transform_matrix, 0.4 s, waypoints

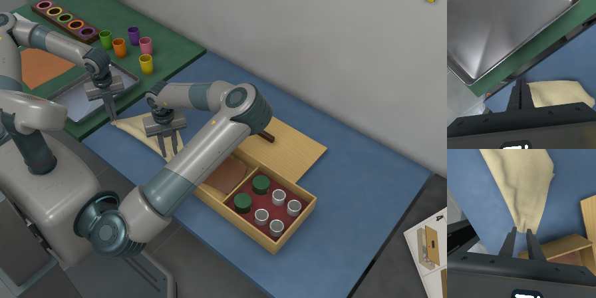R 432 -18 50, 0 0 -100, 86 -52 0, 27. L 429 282 24, 0 0 -100, 88 -47 0, 2. Base. Camera -131 -754 1153, 48 42 -77, 65 -76 -1
right matrix: 0.517 0.856 -0.001 0.432 0.856 -0.517 0.000 -0.018 0.000 -0.001 -1.000 0.050; gripper: 0.027
left matrix: 0.470 0.882 -0.002 0.429 0.882 -0.470 -0.003 0.282 -0.004 0.000 -1.000 0.024; gripper: 0.002
base: 0.000 0.000 0.000

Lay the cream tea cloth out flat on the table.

right matrix: 0.516 0.856 0.001 0.471 0.856 -0.516 -0.005 0.029 -0.004 0.003 -1.000 0.100; gripper: 0.030
left gripper: 0.000
